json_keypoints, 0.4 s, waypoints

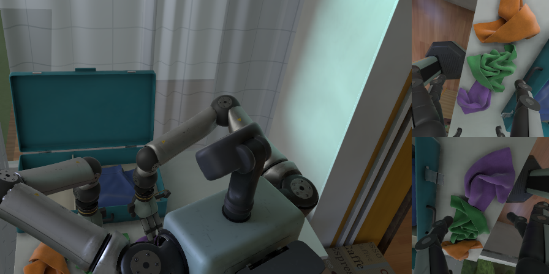R 439 15 178, 2 -2 -100, -100 -4 -2, 102, tips 0 -62 145, 23 98 133, 0 58 146, -23 103 129. L 456 196 185, 0 -1 -100, 99 -13 0, 126, tips 0 76 145, 23 -103 129, 0 -73 147, -23 -102 129. Base. Camera -421 541 1320, 61 -53 -59, -57 -81 13
{"right": {"points": [436.3, 17.4, 298.3, 499.7, 17.4, 179.6, 378.0, 12.3, 177.1], "thumb": [0.0, -61.9, 145.1], "index": [23.0, 98.1, 133.1], "middle": [0.0, 57.6, 146.3], "ring": [-23.0, 103.0, 128.7]}, "left": {"points": [455.7, 197.4, 305.4, 528.5, 186.6, 185.7, 383.7, 206.0, 185.1], "thumb": [0.0, 75.9, 144.9], "index": [23.0, -102.8, 128.9], "middle": [0.0, -73.3, 146.9], "ring": [-23.0, -102.4, 129.1]}, "base": [0.0, 0.0, 0.000]}

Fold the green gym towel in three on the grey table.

{"right": {"points": [446.4, 21.9, 290.1, 500.2, 26.3, 172.6, 405.4, 8.1, 168.2], "thumb": [0.0, -51.1, 144.5], "index": [23.0, 102.3, 128.8], "middle": [0.0, 40.3, 146.5], "ring": [-23.0, 102.6, 128.7]}, "left": {"points": [456.4, 197.7, 305.2, 529.4, 185.9, 185.8, 384.6, 205.4, 184.8], "thumb": [0.0, 75.9, 144.7], "index": [23.0, -102.9, 128.8], "middle": [0.0, -73.7, 146.7], "ring": [-23.0, -102.7, 128.8]}, "base": [-0.8, -0.3, 0.001]}
